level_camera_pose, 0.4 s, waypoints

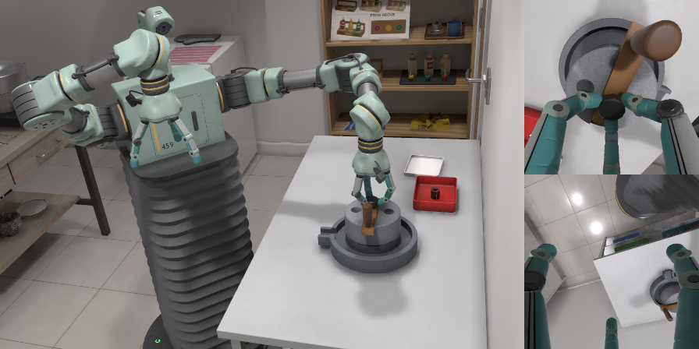R -276 559 1168, 0 100 0, 91 0 42, 142, tips 0 -82 147, 71 41 147, -71 41 147. L 192 800 1264, 0 100 0, -81 0 -58, 27, tips 0 22 146, 18 -11 146, -19 -11 146. Base. Camera 953, -6 48 88, 99 11 0
R431640542500600500591500542142t500500500i500500500m500500500 L548700566500600500419500442027t500500500i500500500m500500500 B500500500

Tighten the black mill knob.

L548700566500600500407500536013t500494498i492506496m508504496
